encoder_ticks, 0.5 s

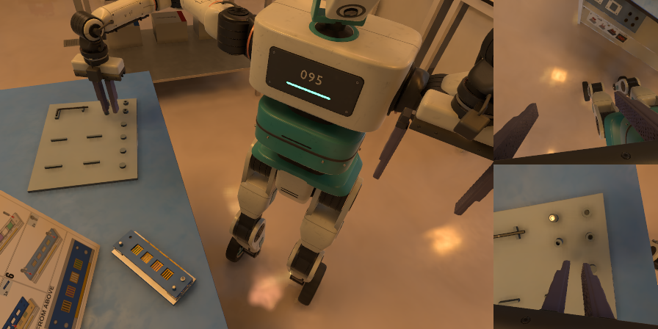R joints 95 119 -98 111 -93 87 -33, 214 -583 66, 1 0 -100, -43 90 0, 20. L joints -1 124 40 127 -41 94 -128, 263 264 316, 0 0 -100, 0 -100 0, 128. Torso joints 392. Base. Camera 737 162 745, -61 -30 -74, -51 86 7
3124,3399,931,3306,987,3032,1669,20,2036,3458,2498,3498,1583,3116,592,128,392,0,0,2048

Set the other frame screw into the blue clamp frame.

3116,3430,930,3145,996,3018,1252,20,2035,3456,2496,3502,1580,3113,594,128,393,0,0,2048
